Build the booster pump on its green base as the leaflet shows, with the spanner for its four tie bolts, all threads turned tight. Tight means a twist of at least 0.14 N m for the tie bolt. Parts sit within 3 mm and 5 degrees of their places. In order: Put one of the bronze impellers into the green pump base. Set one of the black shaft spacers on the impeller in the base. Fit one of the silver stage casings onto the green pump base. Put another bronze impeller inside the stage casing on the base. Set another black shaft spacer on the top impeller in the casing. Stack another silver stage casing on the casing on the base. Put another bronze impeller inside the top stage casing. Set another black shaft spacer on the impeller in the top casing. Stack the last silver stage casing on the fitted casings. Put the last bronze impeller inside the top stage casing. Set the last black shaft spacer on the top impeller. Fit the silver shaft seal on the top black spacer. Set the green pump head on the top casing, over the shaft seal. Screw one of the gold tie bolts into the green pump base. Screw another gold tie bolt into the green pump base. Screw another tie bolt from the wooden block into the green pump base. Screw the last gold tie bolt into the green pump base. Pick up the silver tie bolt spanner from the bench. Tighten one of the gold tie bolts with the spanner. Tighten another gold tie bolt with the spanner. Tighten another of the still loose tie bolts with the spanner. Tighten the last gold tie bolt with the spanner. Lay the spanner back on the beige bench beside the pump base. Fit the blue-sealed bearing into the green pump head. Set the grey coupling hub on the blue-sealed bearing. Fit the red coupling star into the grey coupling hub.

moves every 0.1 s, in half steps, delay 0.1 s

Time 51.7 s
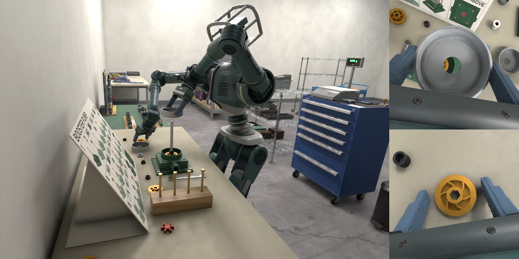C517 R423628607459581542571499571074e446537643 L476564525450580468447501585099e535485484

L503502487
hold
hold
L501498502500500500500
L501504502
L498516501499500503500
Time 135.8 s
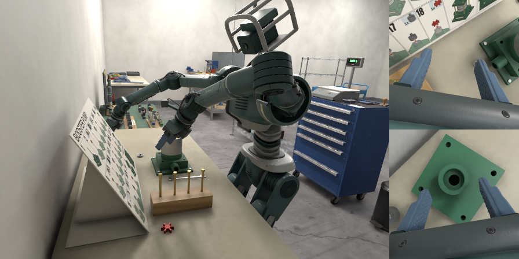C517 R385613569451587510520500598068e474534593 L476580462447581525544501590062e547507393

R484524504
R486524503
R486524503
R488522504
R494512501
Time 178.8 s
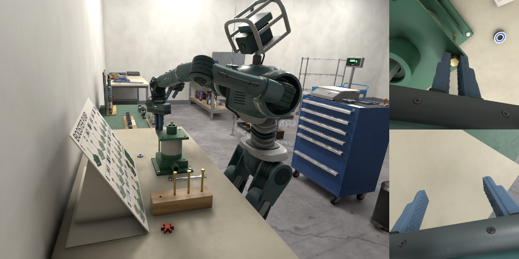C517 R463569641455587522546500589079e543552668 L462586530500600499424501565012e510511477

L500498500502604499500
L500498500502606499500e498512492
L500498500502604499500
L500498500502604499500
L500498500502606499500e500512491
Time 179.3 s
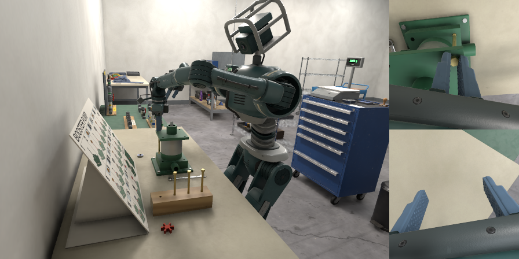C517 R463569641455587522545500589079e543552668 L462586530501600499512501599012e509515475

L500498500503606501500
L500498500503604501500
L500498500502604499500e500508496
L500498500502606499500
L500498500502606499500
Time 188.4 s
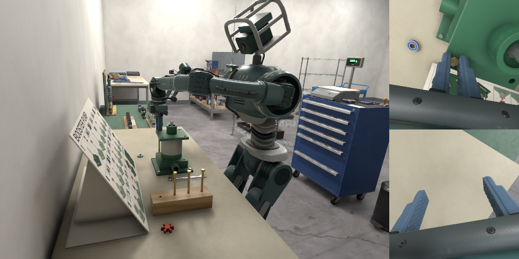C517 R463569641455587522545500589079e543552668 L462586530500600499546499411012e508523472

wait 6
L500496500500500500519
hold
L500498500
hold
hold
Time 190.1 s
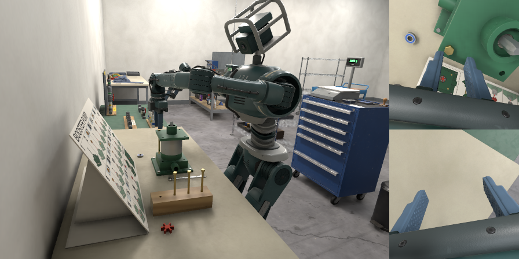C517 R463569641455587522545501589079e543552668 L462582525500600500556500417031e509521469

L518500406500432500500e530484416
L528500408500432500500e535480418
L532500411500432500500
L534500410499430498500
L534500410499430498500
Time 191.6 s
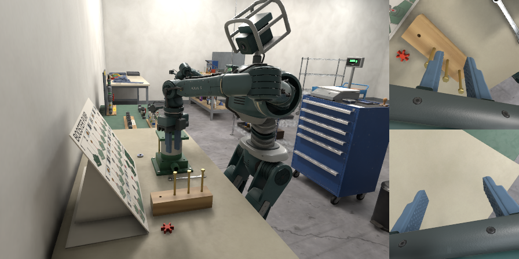C517 R463569641455587522545501589079e543552668 L487581453500600500558500581031e549515417

L528500426498442501500
L523500446500458500500
L511500468499474498500
L505500487
hold
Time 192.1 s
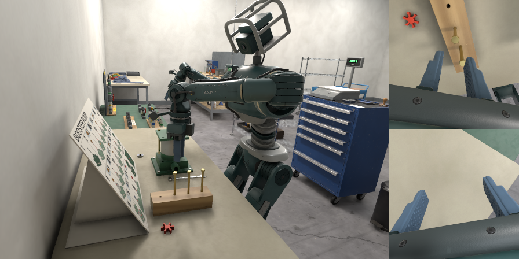C517 R463569641455587522545500589079e543552668 L493581438500600499521501598031e562518411

hold
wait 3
L498502501
hold
hold
hold
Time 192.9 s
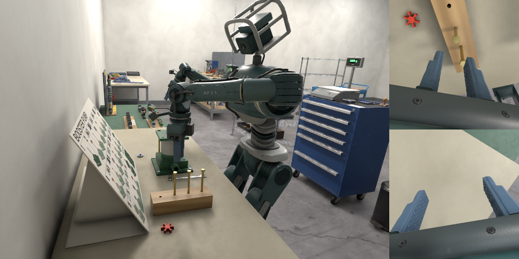C517 R463569641455587522545500589079e543552668 L493582438500600499521501598031e562518411

L497512499
L494526501e492502502
L490538503e488502504
L487544504
L490542503
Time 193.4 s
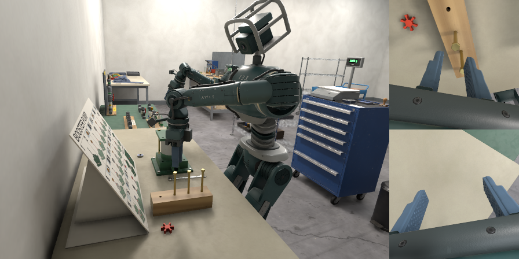C517 R463569641455587522545500589079e543552668 L491588438500600499521501598031e560518411

L494532501501498502500
L497524499
L498520501
hold
L500504500
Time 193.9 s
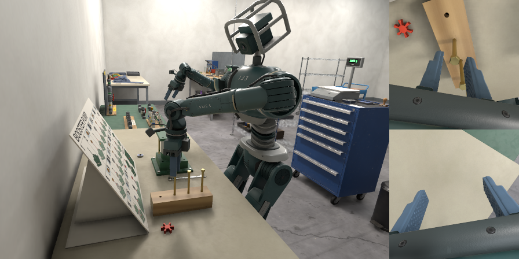C517 R463569641455587522545500589079e543552668 L490595438500600500520500598031e557522412

hold
hold
L500500500500500500469
hold
hold
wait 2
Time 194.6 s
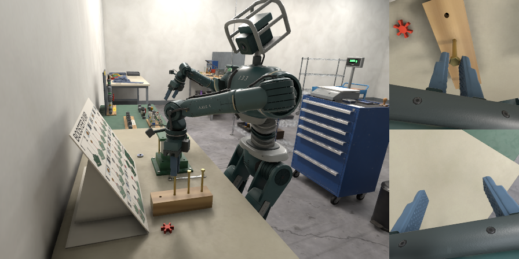C517 R463569641455587522545500589079e543552668 L490596438500600500520501598013e557522412

hold
L500496500
L500482500
L500464500
L500444500
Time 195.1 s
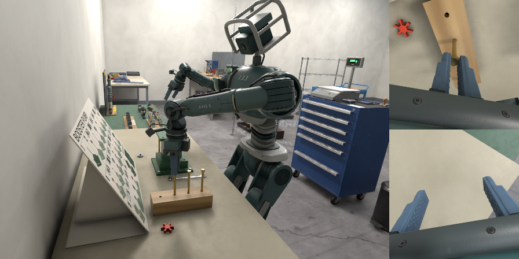C517 R463569641455587522545500589079e543552668 L490594438500600500520500598012e558521412

L500428504500498500500
L492428524500488500500e491468509
L486436549500476500500e473464518
L479446571500466500500e460462527
L476452583500458500500
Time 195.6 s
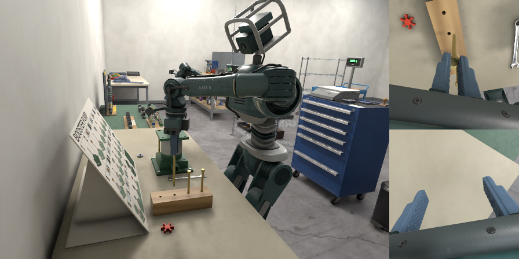C517 R463569641455587522546500589079e543552668 L489577444499600500511501599012e557514414

L475454588500456500500
L475454588500456500500
L474456591502456499500
L474462591502454499500e447462555
L474466591500454500500e450462561
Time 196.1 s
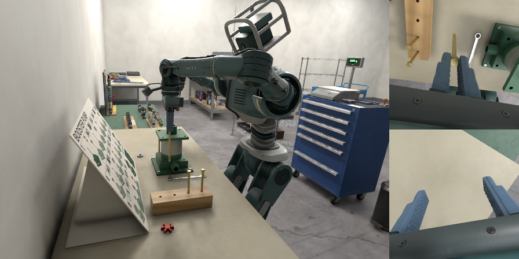C517 R463569641455587522546500589079e543552668 L482564467500600499472501596012e542505424

L473466594500452500500e452466566
L474468596501452502500e454470570
L473472594501454502500e458472572
L475476588501456502500
L478478578500460500500
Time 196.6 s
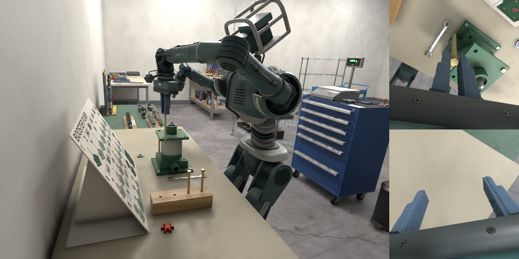C517 R463569641455587522546500589079e543552668 L474555492500600499434501575012e529496443

L485484559500470500500
L490490538500480500500
L495496518
L498498505501498502500
hold
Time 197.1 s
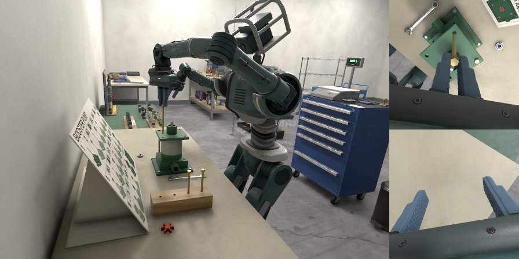C517 R463569641455587522545500589079e543552668 L470552506500600499418501557012e523494455

hold
hold
L499512498499500498500
L501524497
L501528497
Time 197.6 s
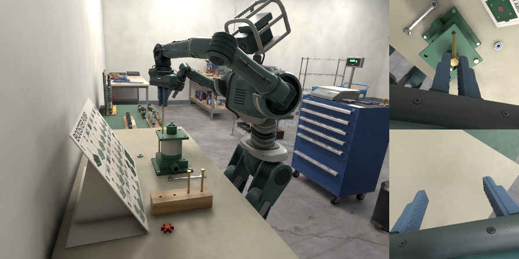C517 R463569641455587522545500589079e543552668 L470552506500600499417500556012e523494455

L500520500
L500512500
hold
hold
hold
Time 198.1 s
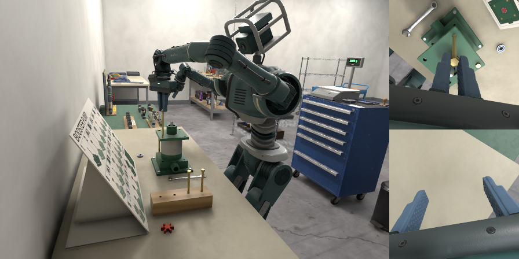C517 R463569641455587522545500589079e543552668 L470557506500600499417501556012e522496454

L500518500
L500540500e494510501
L500566500e489520501
L501582502e484532499
L500588500e481538498
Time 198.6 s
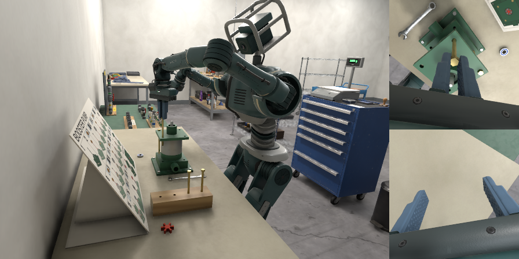C517 R463569641455587522545500589079e543552668 L470568506500600499417501556012e521499454

L500578500e483534502
L500556500
L500536500
L501522502
L500516500
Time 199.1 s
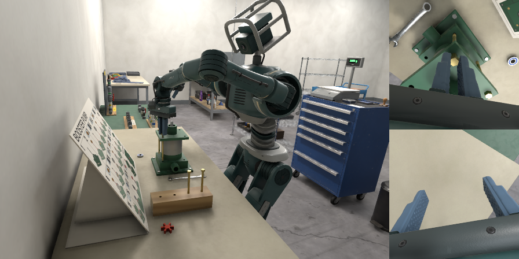C517 R463569641455587522546500589079e543552668 L470584506500600499417501556012e517507454

L500508500
hold
hold
L499502498500530500500
L499502498500562500500
L499502498500584500500e497512495
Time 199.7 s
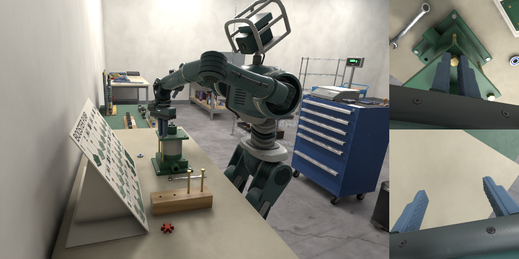C517 R463569641455587522545501589079e543552668 L470585506500600499422501563012e517508453

L499502498501598497500
L497502499501604497500
L497502499500604500500e497518495
L497502499500604500500
L497502499500604500500e501512493
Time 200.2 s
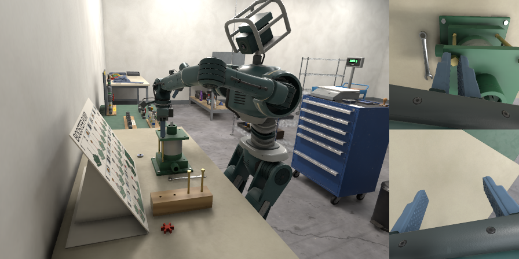C517 R463569641455587522545500589079e543552668 L470585506500600499499501600012e516513452

L498502501502604499500
L498502501502604499500e501512493
L497502499502604499500
L497500499500604500500
L497500499500604500500e500510496
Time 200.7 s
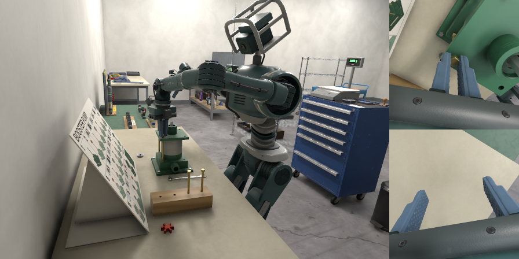C517 R463569641455587522545501589079e543552668 L470585506500600499582501557012e516516450

L498500501502604499500
L498500501502602499500
L498500501502604499500e502508495
L498500501502604499500
L497500499500604500500
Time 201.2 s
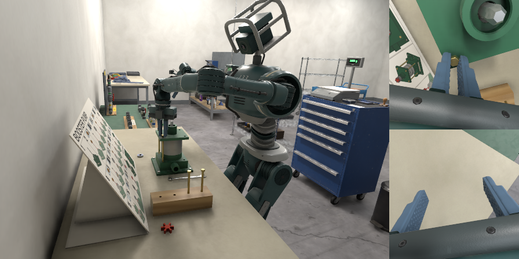C517 R463569641455587522545500589079e543552668 L470585506500600499594499465012e516519449

L497500499500604500500e499510498
L498500501502604499500
L498500501502604499500e501506497
L498500501502604499500
L499500498500604500500
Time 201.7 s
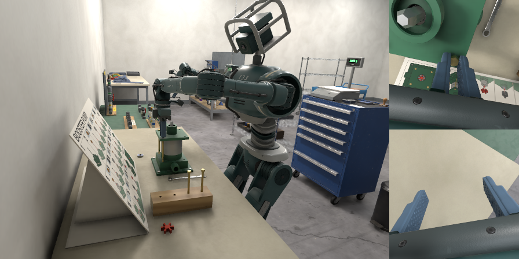C517 R463569641455587522545500589079e543552668 L470586506500600499524499403012e516522449

L499500498500602500500e501504497
L499500498502592499500
L500500500502574499500
L500500500500542500500
L500500500500516500500
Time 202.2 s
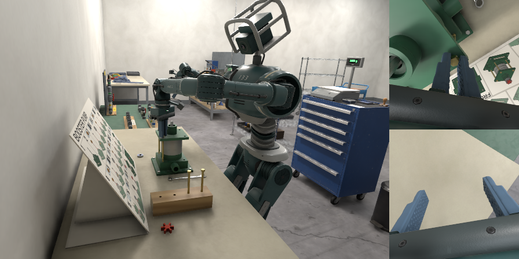C517 R463569641455587522545501589079e543552668 L470586506500600499442499418012e516524448

hold
hold
L499500498500500500510
hold
hold
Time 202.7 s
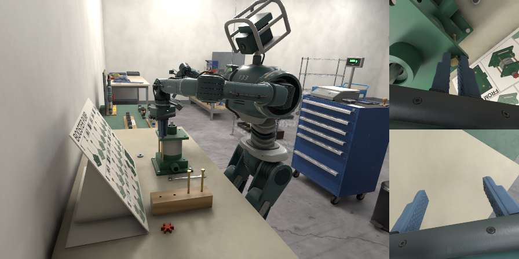C517 R463569641455587522545500589079e543552668 L470586506500600499436499423015e516524448

hold
L501500502500494500500
L501500502500468500500
L500500500500440500500e501488502
L500500500500416500500
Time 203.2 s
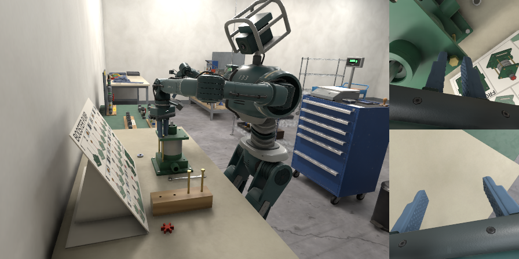C517 R463569641455587522545500589079e543552668 L470586506500600499444499417022e516524448

L500498500500402500500
L500500500500396500500
L500500500498396501500e501490502
L500500500498396501500
L498500501500394500500e501488502
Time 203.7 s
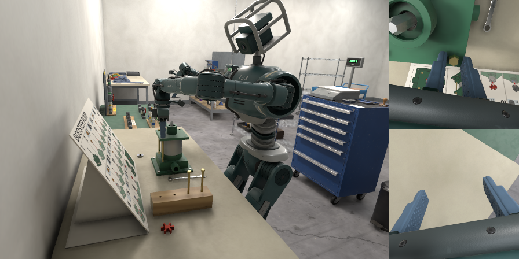C517 R463569641455587522545500589079e543552668 L470586506500600499528499404022e516522448

L500500500500394500500
L500500500498396501500
L501500502498396501500e500488504
L500500500500396500500
L500500500500394500500e502486504
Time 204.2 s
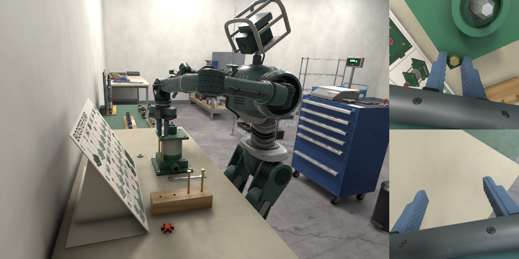C517 R463569641455587522545500589079e543552668 L470586506500600498595500470022e516519449

L500502500500394500500
L500500500498394501500
L500500500500394500500e502484504
L500500500500396500500
L500500500498396501500
